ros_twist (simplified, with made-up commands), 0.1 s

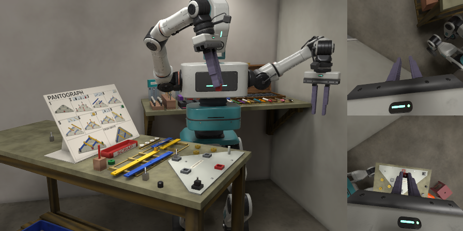R 563 -66 317, 15 24 -96, 84 -55 -1, 16. L 378 390 167, 0 0 -100, -63 -78 0, 27. Base. Camera 1592 -246 435, -98 2 -22, 3 100 -2

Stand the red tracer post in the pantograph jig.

right_twist: {linear: {x: -0.001, y: -0.010, z: 0.000}, angular: {x: 0.00, y: 0.00, z: 0.00}}
right_gripper: {position: 0.000}
left_twist: {linear: {x: 0.000, y: 0.000, z: 0.000}, angular: {x: 0.00, y: 0.00, z: 0.00}}
left_gripper: {position: 0.027}
cmd_vel: {linear: {x: 0.000, y: 0.000}, angular: {z: 0.07}}
